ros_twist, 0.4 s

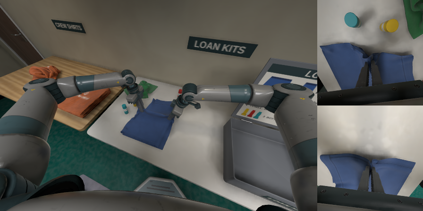R 542 -16 75, 7 29 -95, -97 25 0, 8. L 586 181 75, -5 -20 -98, 97 -25 0, 8. Base. Head 7 49. Camera 134 10 660, 65 8 -75, 12 -99 0

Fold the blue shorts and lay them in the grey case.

right_twist: {linear: {x: -0.018, y: -0.055, z: 0.096}, angular: {x: 0.00, y: 0.00, z: 0.00}}
right_gripper: {position: 0.006}
left_twist: {linear: {x: -0.017, y: -0.054, z: 0.096}, angular: {x: 0.00, y: 0.00, z: 0.00}}
left_gripper: {position: 0.004}
cmd_vel: {linear: {x: 0.000, y: 0.000}, angular: {z: 0.000}}
head: {pan: 0.00, tilt: 0.00}
